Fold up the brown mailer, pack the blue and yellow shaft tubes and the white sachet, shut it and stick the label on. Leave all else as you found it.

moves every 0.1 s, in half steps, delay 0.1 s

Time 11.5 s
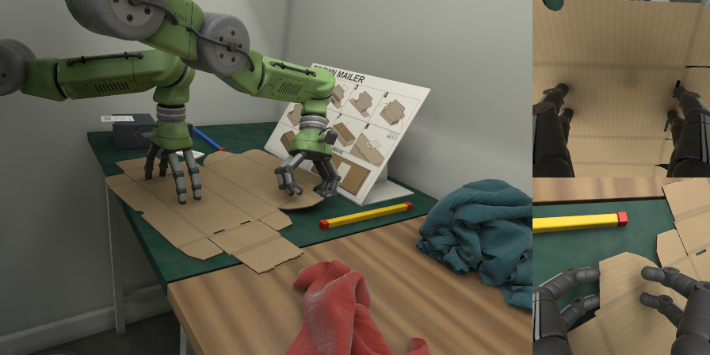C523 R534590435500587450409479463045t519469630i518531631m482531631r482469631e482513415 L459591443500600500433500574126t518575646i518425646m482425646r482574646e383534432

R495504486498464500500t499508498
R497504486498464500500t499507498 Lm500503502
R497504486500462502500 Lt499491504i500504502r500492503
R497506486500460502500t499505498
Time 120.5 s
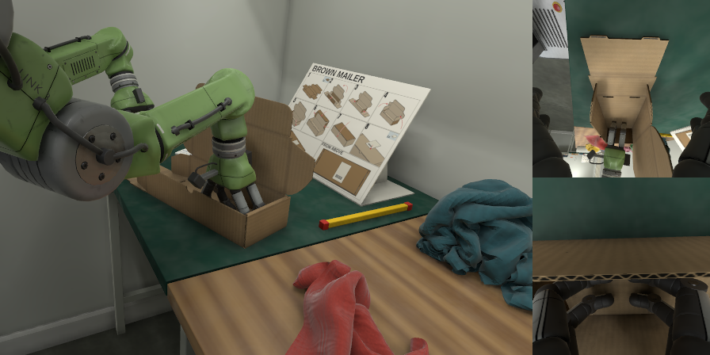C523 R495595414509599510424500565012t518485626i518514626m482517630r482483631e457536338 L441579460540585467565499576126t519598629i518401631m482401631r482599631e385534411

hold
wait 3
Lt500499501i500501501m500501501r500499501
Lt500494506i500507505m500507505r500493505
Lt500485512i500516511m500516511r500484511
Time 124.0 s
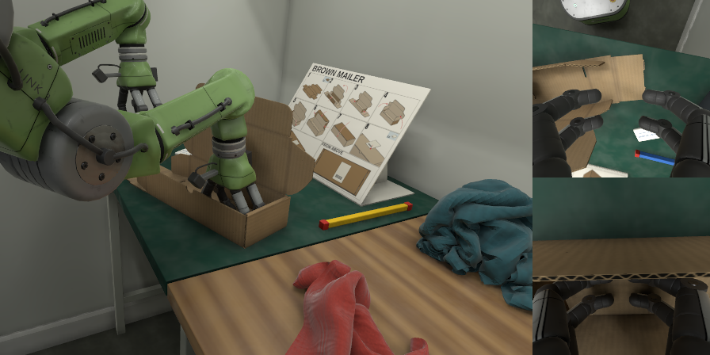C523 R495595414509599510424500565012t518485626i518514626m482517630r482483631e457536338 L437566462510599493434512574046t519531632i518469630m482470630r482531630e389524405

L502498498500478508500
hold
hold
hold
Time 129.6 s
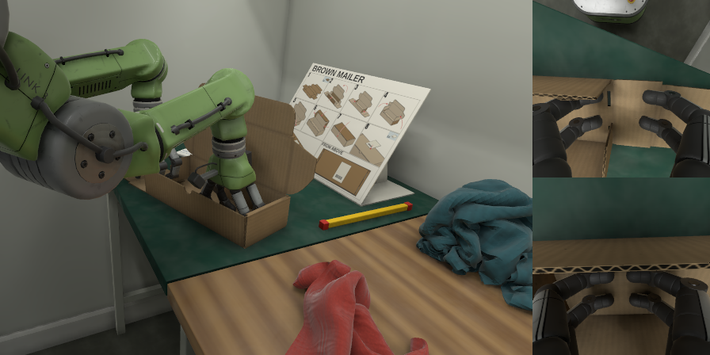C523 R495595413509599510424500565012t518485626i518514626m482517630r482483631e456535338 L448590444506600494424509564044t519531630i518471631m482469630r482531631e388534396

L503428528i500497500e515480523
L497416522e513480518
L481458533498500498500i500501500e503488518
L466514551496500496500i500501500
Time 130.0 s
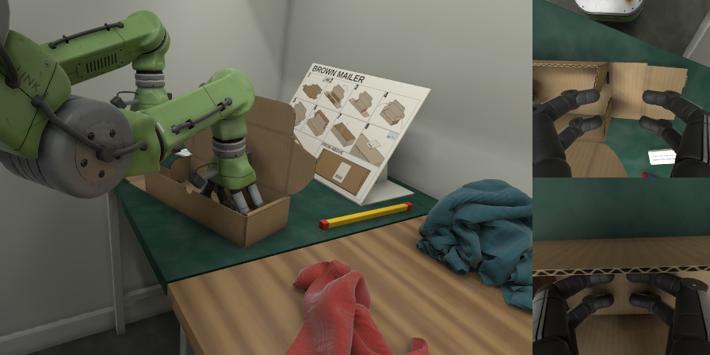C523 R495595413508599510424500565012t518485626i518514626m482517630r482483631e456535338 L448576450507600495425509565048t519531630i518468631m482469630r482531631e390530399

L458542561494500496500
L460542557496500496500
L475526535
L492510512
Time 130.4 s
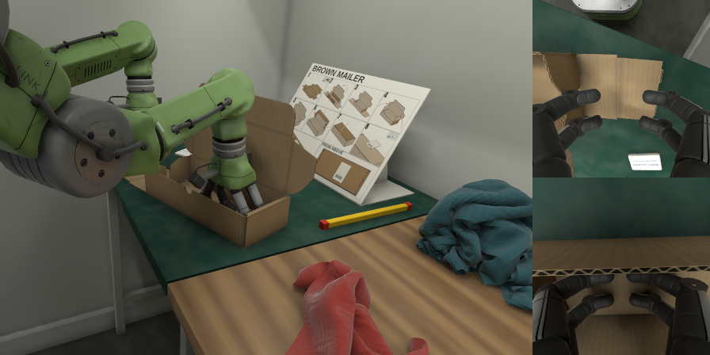C523 R495595413509599510424500565012t518485626i518514626m482517630r482483631e456535338 L440584461510599490425514564047t519531630i518469631m482469630r482531631e389531405

hold
hold
L500500500500500500500
L500500500
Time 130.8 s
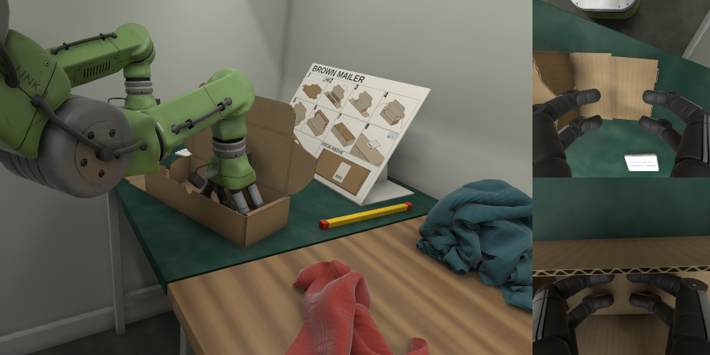C523 R495595413509599510424500565012t518485626i518514626m482517630r482483631e456535338 L439584462510599491425514565047t519531630i518469631m482469630r482531631e389531405

L490514508
L471540523
L469554525
L484548513
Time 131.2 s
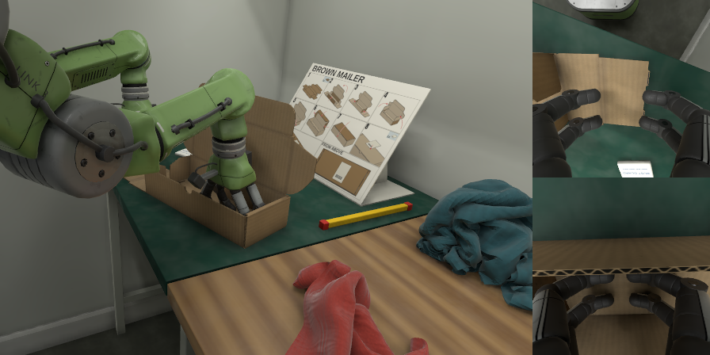C523 R495595413509599510424500565012t518485626i518514626m482517630r482483631e456535338 L435589465510599490425514564047t519531630i518469631m482469630r482531631e388532406

L500532500
L508514490
L512504486
L514504487
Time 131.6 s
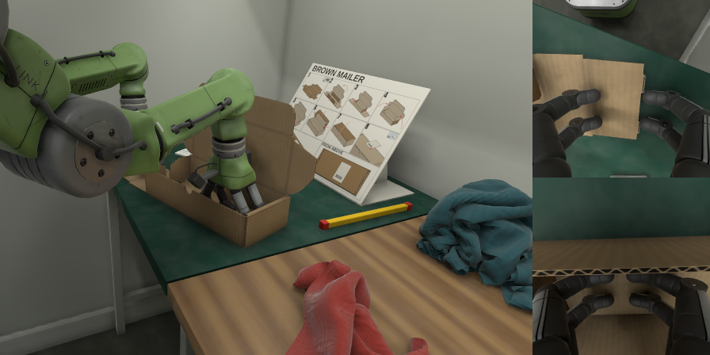C523 R495595413509599510424500565012t518485626i518514626m482517630r482483631e456535338 L435595465510599491425514565047t519531630i518469631m482469630r482532630e388534406

L512498488496500498500t500499501i500501500m500501500
L512488488492500492500t500496500i500505499m500504499r500493499
L512474488490500490500t500493499i500506499m500506499r500491498
L514464487490500488500t500492498i500505498r500489497
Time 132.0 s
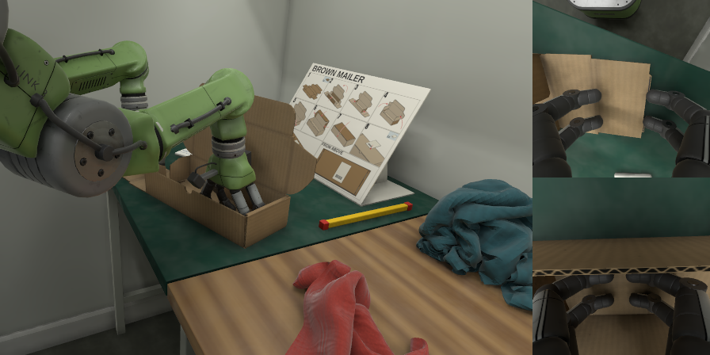C523 R495596414509599510424500565012t518485626i518513626m482517630r482483631e456535338 L436593464513598489425517564049t518536632i518471630m482471630r482536632e388534406

L519460483490500490500t500491497i500504499m500504499r500488497
L525464479492500492500t500492497i500501499m500501499r500489497
L529468475t500494498i500499500m500499500r500492498
L533474471t500496500i500497501m500497501r500495501
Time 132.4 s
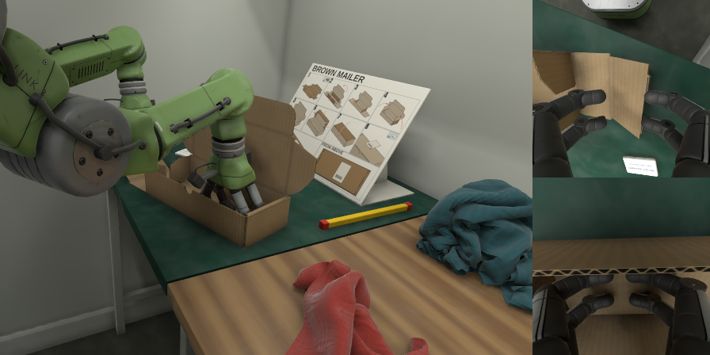C523 R495595414509599510424500565012t518485626i518513626m482517630r482483631e456535338 L439584462519597485426524563042t518533630i518475629m482475629r482533629e387531406

L535480469t500498500r500497501
L535484469t500499501i500497501m500497501
L521488483r500500502
L496488504
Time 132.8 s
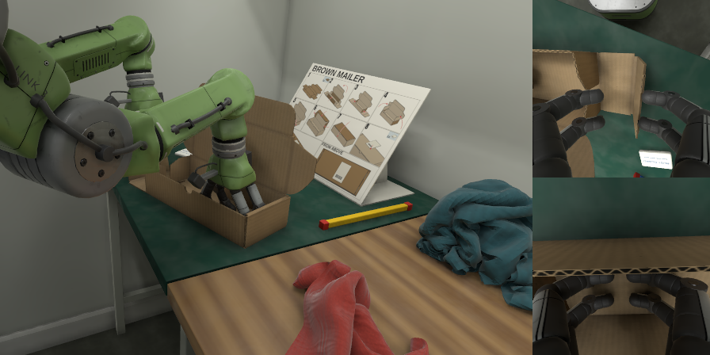C523 R495595413509599510424500565012t518485626i518514626m482517630r482483631e457535338 L445579457519597484426525563043t518531630i518472630m482472630r482530629e389530405

L473498523m500499500
L461516533i500499501
L461534533t500499500i500501501m500501501r500498500
L469544529
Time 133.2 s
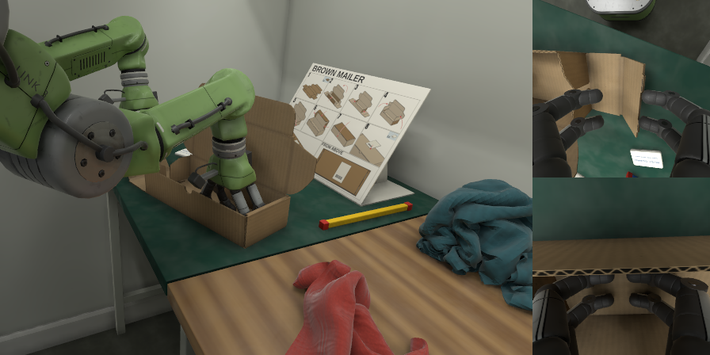C523 R495595413509599510424500565012t518485626i518514626m482517630r482483631e457535338 L439580462520597483427526563044t518531631i518471630m482471630r482530630e388529406

L477550519500500500500t500501500i500498500m500498501r500501500
L488554510t500501500
L494544502
L498522500
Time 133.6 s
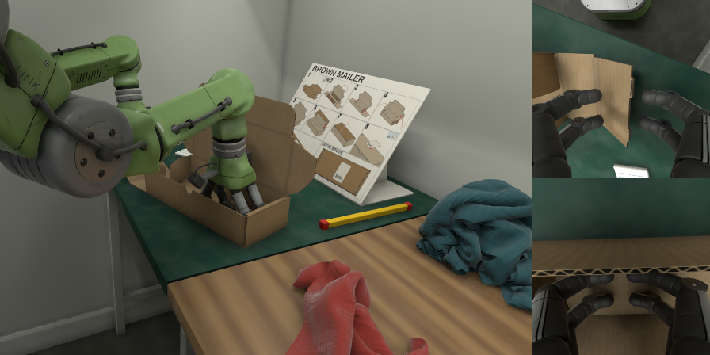C523 R495595413509599510424500565012t518485626i518514626m482517630r482483631e457535338 L435591465520596482427527563045t518531631i518470631m482470631r482530630e387532408

hold
hold
L519498485
L535496471
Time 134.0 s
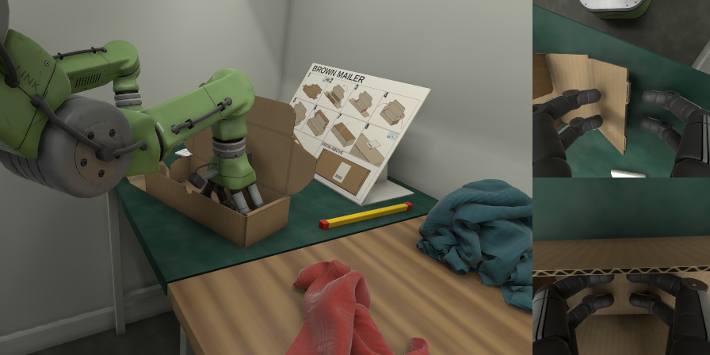C523 R495595413509599510424500565012t518485626i518514626m482517630r482483631e457535338 L435593465520597483427526563046t518531631i518469631m482469631r482531630e386533408

L539486467498500498500
L537474469e506500492
L533460471496500496500e506498494
L531452473
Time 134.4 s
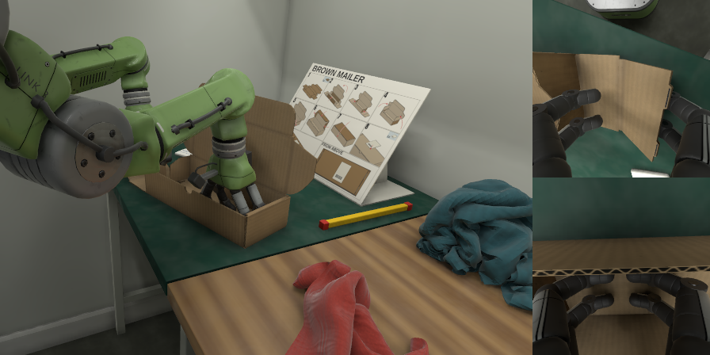C523 R495595413509599510424500565012t518485626i518514626m482517630r482483631e456535338 L443589458521596482427527562046t518531631i518469631m482469631r482531630e388533406

L533450475
L533452473
L537454469r500499500
L541458467
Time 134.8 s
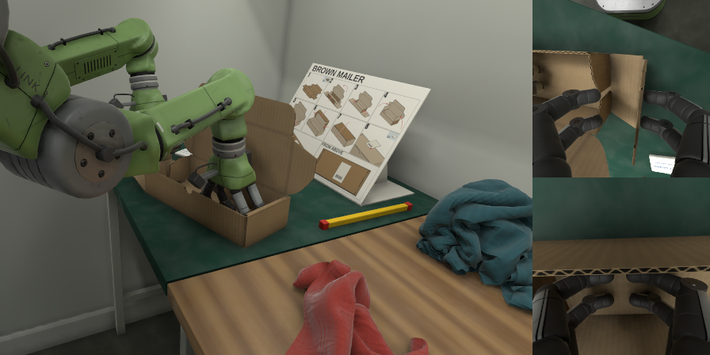C523 R495595413509599510424500565012t518485626i518514626m482517630r482483631e456535338 L449578453522596482427529562047t518532631i518469631m482469631r482532631e389530404

L543468464
L545476462
L547480460t500498500
L549484460498500498500t500498499
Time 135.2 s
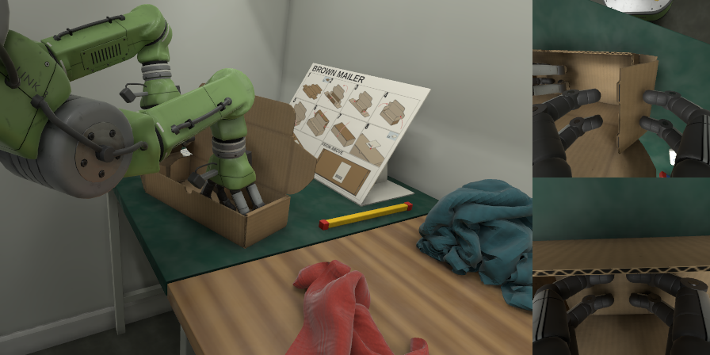C523 R495595413509599510424500565012t518485626i518514626m482517630r482483631e456535338 L458571445522596481427528562047t518532631i518469631m482469631r482531631e392528403

L550492458
L550500458496500496500
L545514462
L539528465496500496500t500501501
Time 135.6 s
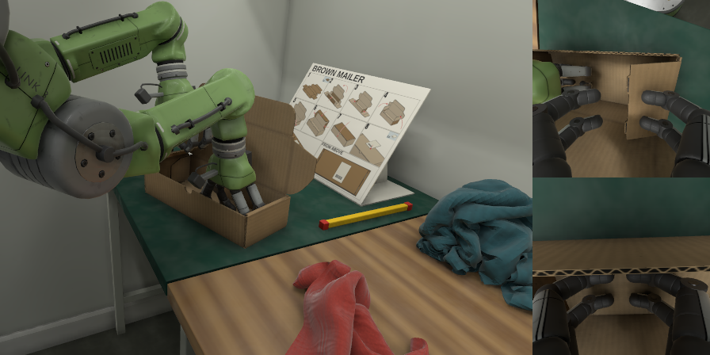C523 R495595413509599510424500565012t518485626i518514626m482517630r482483631e457535338 L469570436523595480428531562045t518530630i518469631m482469631r482531630e396527401

L531540473496500496500
L519538485
L500502500500500500500
L483456515504500502500
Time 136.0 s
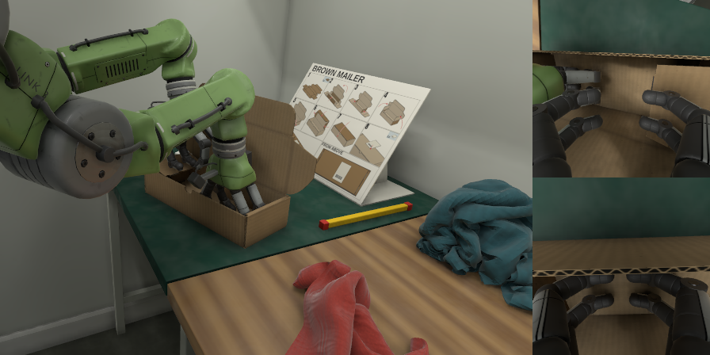C523 R495595413509599510424500565012t518485626i518514626m482517630r482483631e456535338 L474577432524595478428533561046t518531631i518469631m482469631r482531630e398529400

L469436527506500506500
L459436535506500508500
L455438538506500506500
L455444538506500506500
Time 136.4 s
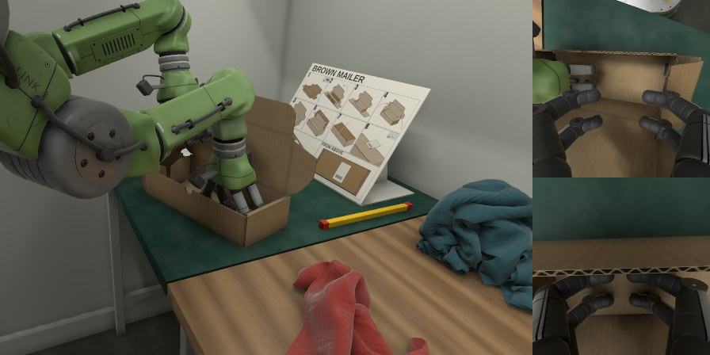C523 R495595413508599510424500565012t518485626i518514626m482517630r482483631e457535338 L467564438521596482427527562046t518531631i518469631m482469631r482531630e397524401

L471464527
hold
hold
hold
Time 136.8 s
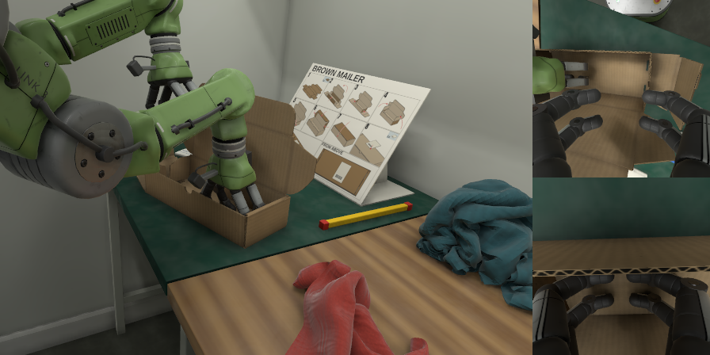C523 R495595413509599510424500565012t518485626i518514626m482517630r482483631e457535338 L462558442519597484426525563046t518531631i518469631m482469631r482531630e396521403

L467500527498500498500t500499500i500503500m500503500r500497500e488504510
L434502556496500496500t500496500i500505500m500505500r500495500e476504513
L418502567494500494500
L418504567494500494500t500497499i500503499m500503499r500498499
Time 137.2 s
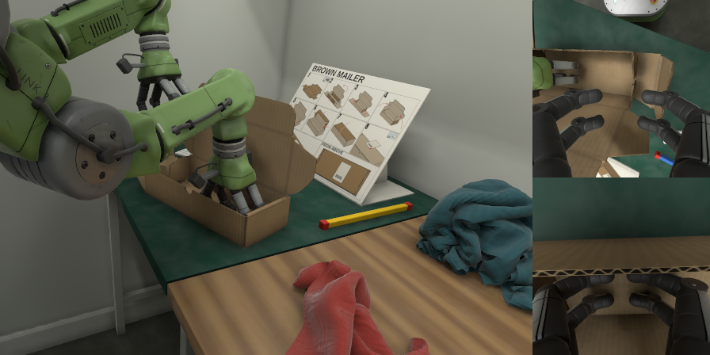C523 R495595413508599510424500565012t518485626i518514626m482517630r482483631e456535338 L453558449521596482427528562041t518529631i518472631m482472631r482528630e393521404

Re496508492 L420506567494500496500t500494498i500507497m500508497r500493497e475484523
L424510563496500496500t500500499i500502500m500502500r500499500e477484527
L440534550496500496500t500498499i500506499m500506498r500494499e481502521
L459562535496500496500t500502501i500497502m500496501r500503502
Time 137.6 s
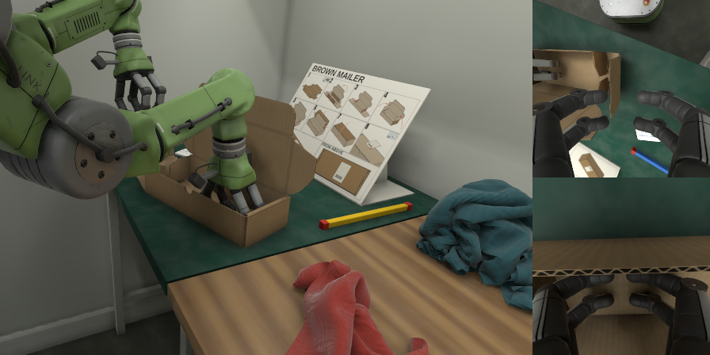C523 R495595413509599510424500565012t518485626i518514626m482517630r482483631e457535338 L437560463526594478428534561033t518525630i518477629m482477630r482524629e388518409

L481580515496500496500
L502580498t500501501
L527560477500500498500m500498501
L543532464
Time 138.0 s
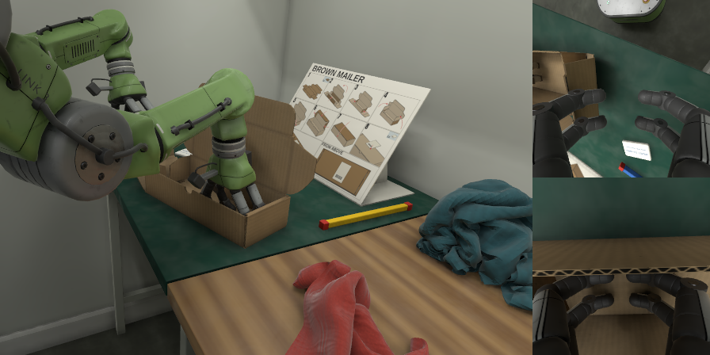C523 R495595413509599510424500565012t518485626i518514626m482517630r482483631e456536338 L434576465528593475429538560036t518526630i518474631m482474630r482526631e386525411

L550512458
L548504458
L547500460498500498500
L547500462
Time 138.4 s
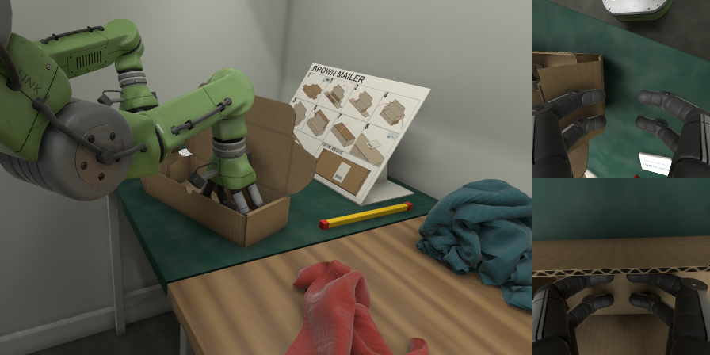C523 R495595413509599510424500565012t518485626i518514626m482517630r482483631e456536338 L444578457528593475430538560036t518526631i518474631m482474631r482526631e387527407

L541502465498500498500
L535506469498500498500
L531508473498500496500
L529508475
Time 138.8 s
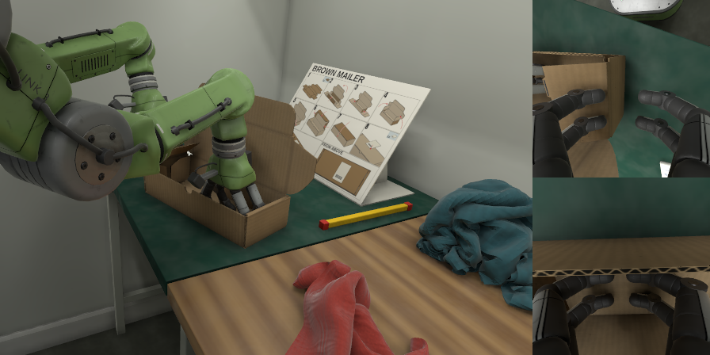C523 R495595413509599510424500565012t518485626i518514626m482517630r482483631e456536338 L452579450530592474430540560036t518526631i518474631m482474630r482526631e389528404

L525508477498500498500
L525510477m500497502
L525510479498500500500
L523508481500498500500i500498501
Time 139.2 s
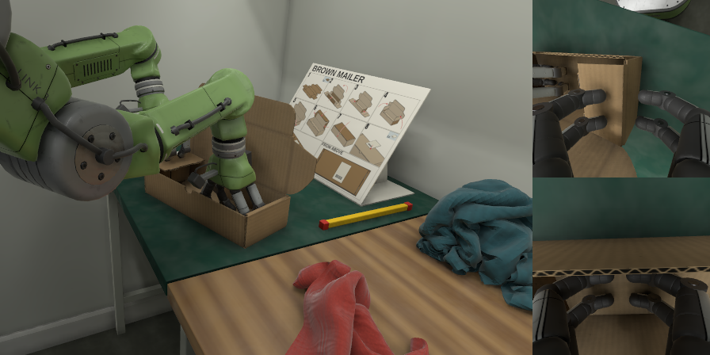C523 R495595413509599510424500565012t518485626i518514626m482517630r482483631e456536338 L457580445531591473431541559035t518526631i518475630m482475630r482526631e389529403

L514510489512496500500i500498501
L506512494524494503500m500499501
L504514494530494503500t500498500r500499500
L504516496530494503500m500501499
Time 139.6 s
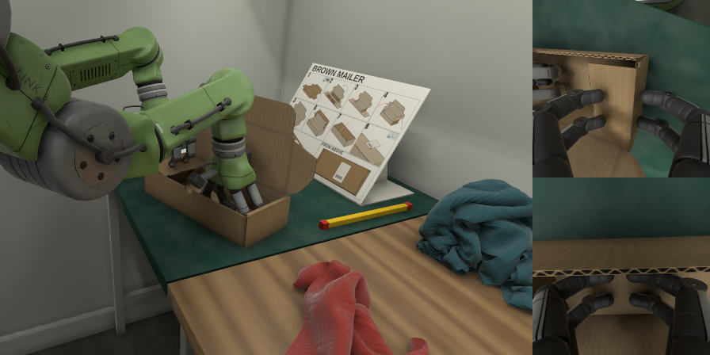C523 R495595413509599510424500565012t518485626i518513626m482517630r482483631e456536338 L459582444531594484429534561039t518528631i518473630m482473631r482527631e388530399

L504518496530494503500t500497500m500501499r500499500
L504518496532494501500i500500501
L502518498532494497500t500496500r500498500
L502516498530494495500t500498500i500501500m500501500
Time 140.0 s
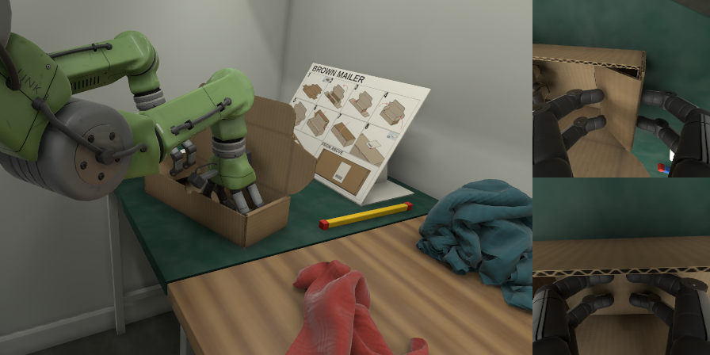C523 R495595413509599510424500565012t518485626i518513626m482517630r482483631e457536338 L459585444530595507426519564039t518528631i518472631m482474631r482527631e384534392

L502512498520496497500t500497499i500505498m500504499r500495499
Lt500496499i500508497m500507498r500494498
Li500507498m500505498
Lt500497499i500504499r500496498
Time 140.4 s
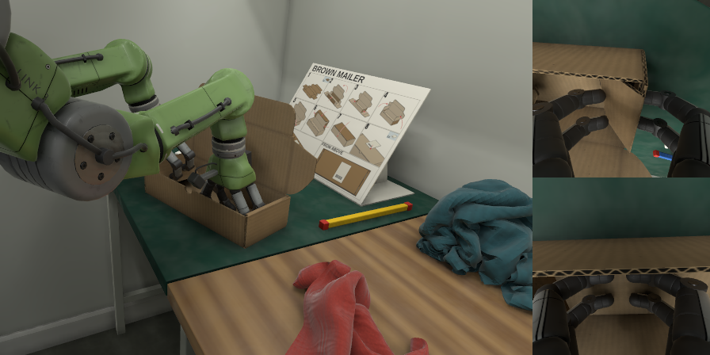C523 R495595413509599510424500565012t518485626i518513626m482517630r482483631e457536338 L459586445531593518425512565034t518526630i518476630m482478629r482525630e379536387

L504502498500500500500i500500501m500499500r500498499
Lt500499500i500498501m500498501r500499500
Lt500498500i500501500m500500501r500497499
L502504498502500502500t500492497i500509496m500508496r500489495
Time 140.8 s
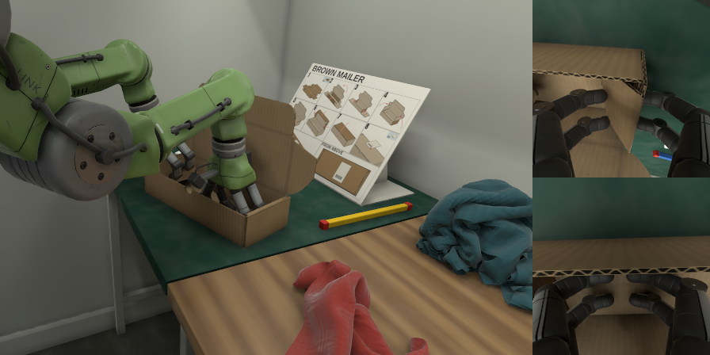C523 R495595413509599510424500565012t518485626i518513626m482517630r482483631e457536338 L459586445531593518425512564034t518526630i518476630m482478629r482525630e379536387

L500504500504500504500t500487494i500518491m500517491r500480490
L500504500504500504500t500485493i500520489m500518489r500478488
L502502500504500504500t500485494i500516493m500515493r500478489
L502502498504500504500t500486495i500512496m500509498r500479490
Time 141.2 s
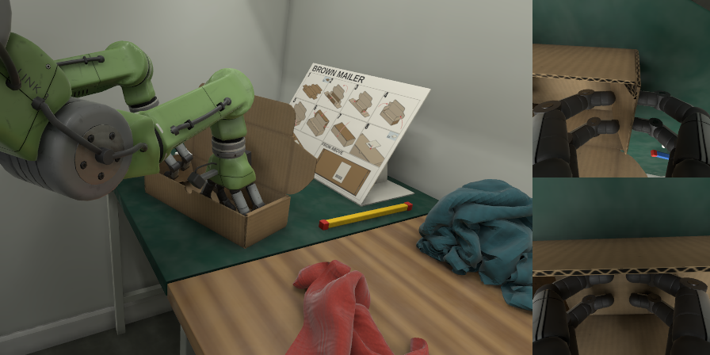C523 R495595414509599510424500565012t518485626i518513626m482517630r482483631e456536338 L458587446528594520424509565018t518520628i518486626m482491623r482519628e380536387

L502502498504500504500m500510497
L502502498504500504500i500512495
L502504498504500504500m500512494
L502506500506500506500
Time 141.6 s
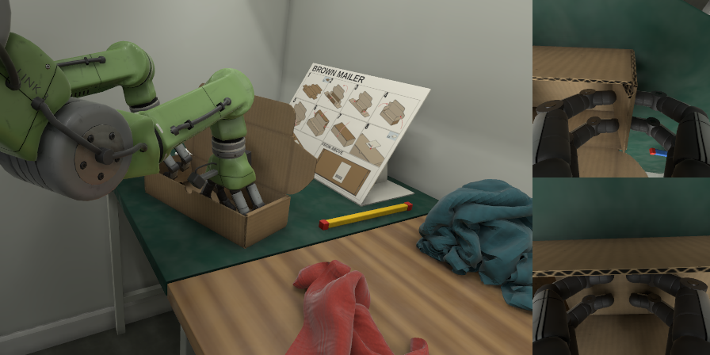C523 R495595413509599510424500565012t518485626i518513626m482517630r482483631e457536338 L458587446525594523424504565014t518517629i518487628m482490625r482516629e380536387

L502506498508500508500
L502506498508500508500m500512492
L502506498506500510500
L502506498508500510500
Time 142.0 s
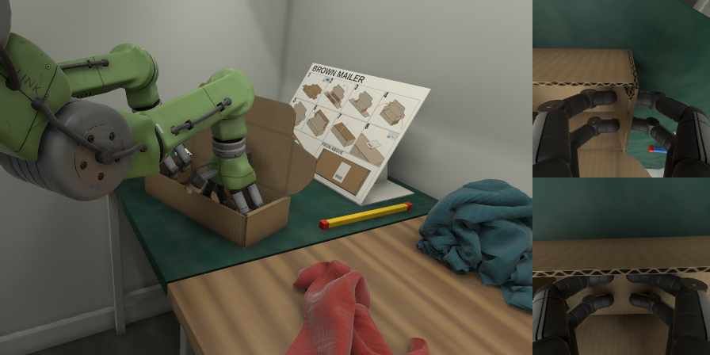C523 R495595413509599510424500565012t518485626i518513626m482517630r482483631e457536338 L457587447521594528424497565012t518515628i518487627m482491624r482516629e380536387

L502506498508500510500
L502506498508500510500
L502506498508500510500t500492496i500510496m500512492
L502506498508502510500
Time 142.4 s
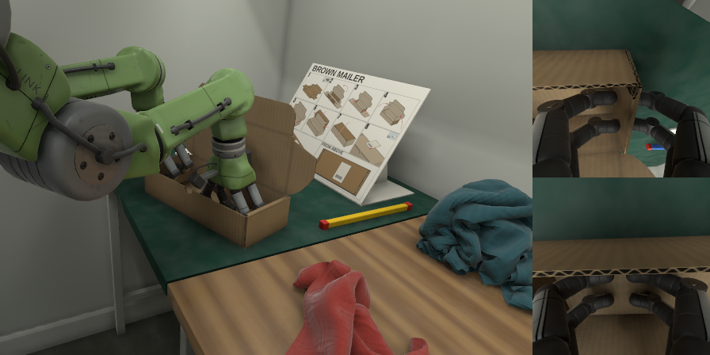C523 R495595413509599510424500565012t518485626i518513626m482517630r482483631e457536338 L457587447514593533424489564011t518515628i518488627m482492624r482516628e382536388

L502506500508502508500
hold
Lt500493496i500509497m500512491
L502506498i500509498
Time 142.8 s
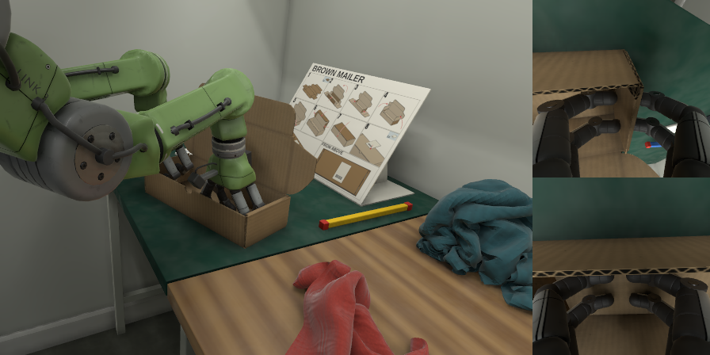C523 R495595413509599510424500565012t518485626i518513626m482517630r482483631e457536338 L457588447511593536425484564010t518514628i518488626m482492624r482516628e383536388

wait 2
Lm500512490
Lt500495498i500506499m500509493r500487493
L500506498498502498500t500499499i500502500m500503498r500496498
L500506498494502494500t500501500i500499500m500499500r500500501
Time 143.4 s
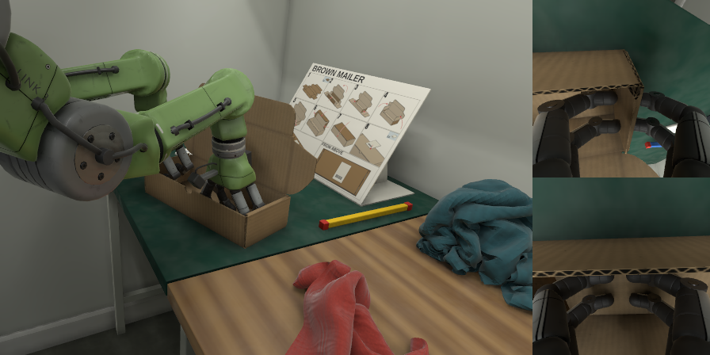C523 R495595413509599510424500565012t518485626i518513626m482517630r482483631e457536338 L457588447511593536425484564010t518514628i518488626m482492623r482516628e383536388

L502506498490500490500t500501500r500501500
L504504496488500488500t500502500i500498500m500498500r500501500
L506502496488500488500t500502500i500497500m500497501r500502500
L506500496492500488500t500505501i500493501m500491502r500505500
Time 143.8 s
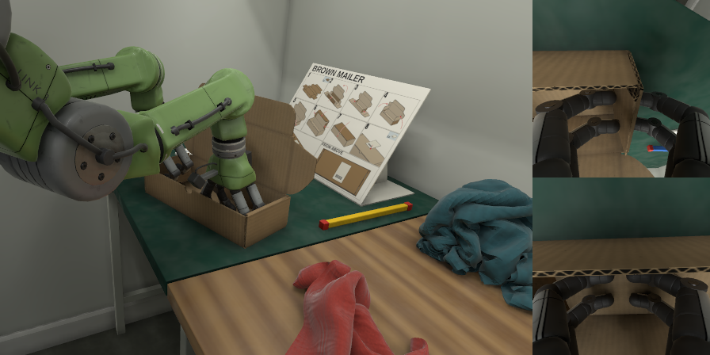C523 R495595413509599510424500565012t518485626i518514626m482517630r482483631e457536338 L458588446517594530424493565015t518517628i518487627m482491623r482519629e382536388

L508494500505500486500t500505503i500491503m500490505r500506501
L510490504515500485500t500505502i500491504m500490505r500506501
L510486506519500483500t501503502i500492504m500493504
L510486506521502483500m500496503r500503501
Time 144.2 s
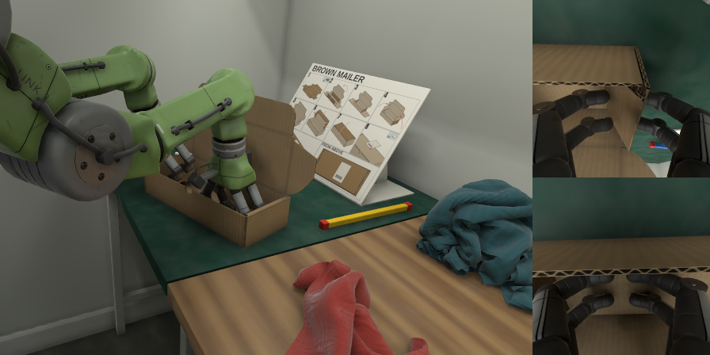C523 R495595413509599510424500565012t518485626i518514626m482517630r482483631e457536338 L459586446526591531424500565030t518524631i518478629m482482628r482525630e378537386

L506486504523500483500i500497502
L502486500523500485500i500499501m500499501r500500501
L500488498523500485500t500498499i500501500r500499500
L502488498525500485500i500501499
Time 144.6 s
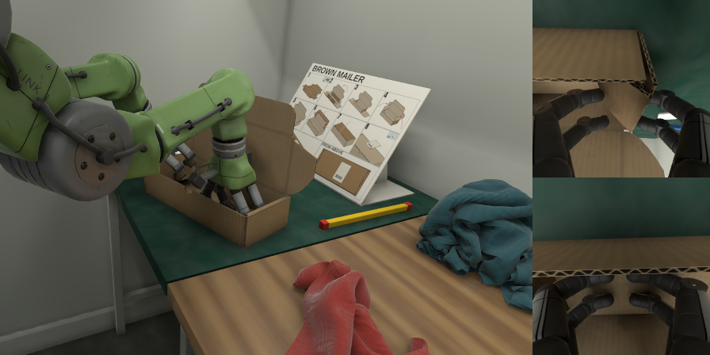C523 R495595413509599510424500565012t518485626i518514626m482517630r482483631e457536338 L460583448536583543424499565037t519526632i518473632m482478630r482528631e371538381

L502488498525500485500t500495498i500506497m500504499r500496498
L500490498521502485500t500493497i500510496m500508497r500492497
L500494500512502490500t500490495i500514494m500512494r500488494
Li500510496m500510496r500490496
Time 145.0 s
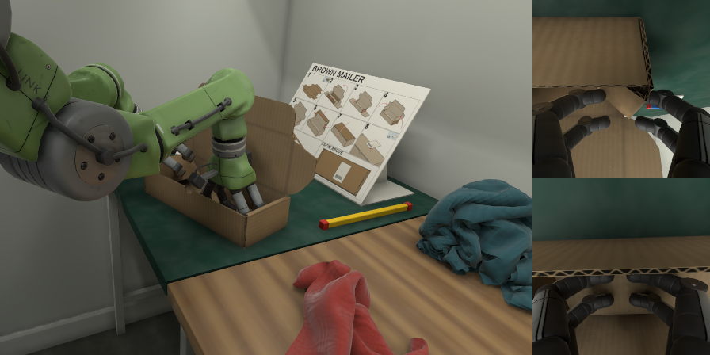C523 R495595413509599510424500565012t518485626i518514626m482517630r482483631e457536338 L461580448546569556424497565031t519523631i518476630m482481630r482524630e364539378

Lt499493498i500505499m500505499r500495499
Lt499495499i500499502m500499502r500501502
Lt500498499i500496503m500495503r500505503
Li500495503m500494503r500506503
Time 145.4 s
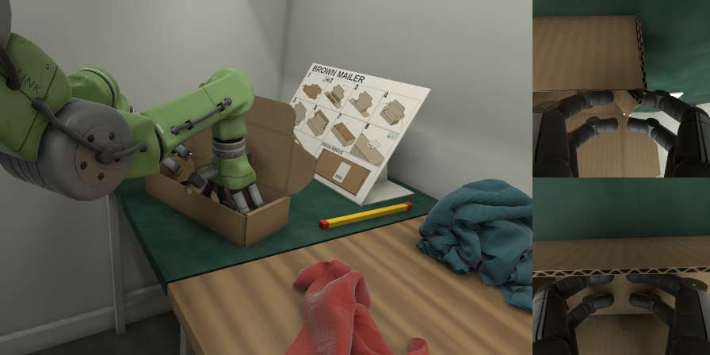C523 R495595413509599510424500565012t518485626i518513626m482517630r482483631e456536338 L460580448547567558424496565020t518520630i518484628m482489627r482516627e363539377

Lt500499499
L504500498i500497501m500497501r500503501
Lt500497499i500499500m500499500r500501500
L504500500t500492496i500507497m500507497r500493497
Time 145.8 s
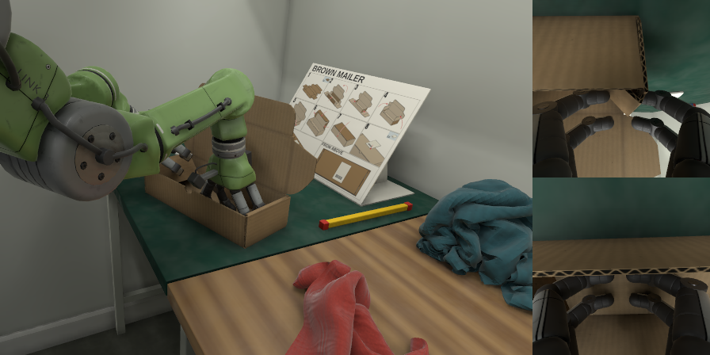C523 R495595413509599510424500565012t518485626i518513626m482517630r482483631e456536338 L460580448547567558424496565027t518522631i518479630m482483629r482521630e363539377

L504500504t500487493i500516492m500515492r500485492
Lt500484491i500521489m500519489r500481489
L502500502i500515492m500513492r500486492
L502500500t500482491i500511497m500510496r500490497
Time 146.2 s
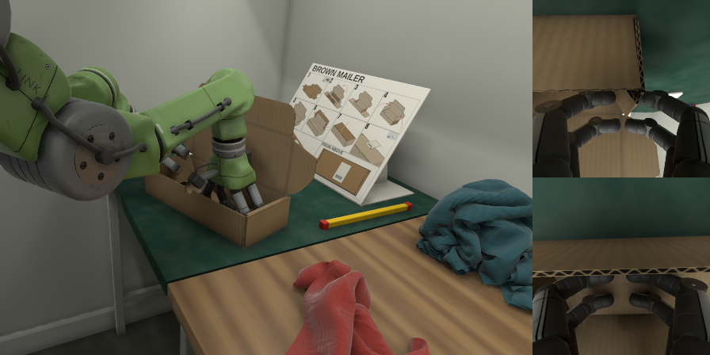C523 R495595413509599510424500565012t518485626i518513626m482517630r482483631e457536338 L460580448547567558424496565013t519518629i518489625m482495623r482509623e363539377

L502500500i500508500r500490497
L502500500t499482490i500509499m500511496r500489496
L502500502i500511497
Lt500484489r500489494
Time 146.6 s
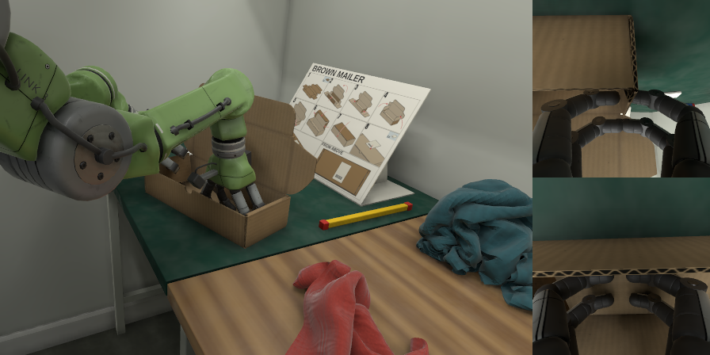C523 R495595413509599510424500565012t518485626i518513626m482517630r482483631e457536338 L459580449547567558425496565008t519514630i518490627m482496625r482508625e362539377

L504500502i500512495m500511493
hold
hold
hold
L504504500502498500500t499487490i500510496m500509494r500490494
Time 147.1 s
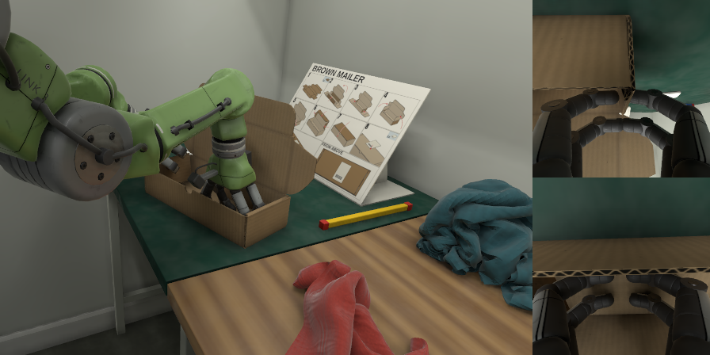C523 R495595413509599510424500565012t518485626i518513626m482517630r482483631e457536338 L459580449547567558424497565007t519513630i518490627m482497626r482508626e362539376

L504508500506498500500t499491493i500505500m500504498r500495498
L504510500510500502500t499493494i500501501m500501499r500498499
L504510500514500505500t500494495i500499503m500499501r500501501
L506510498518500509500t500496496i500499501m500497501r500502501
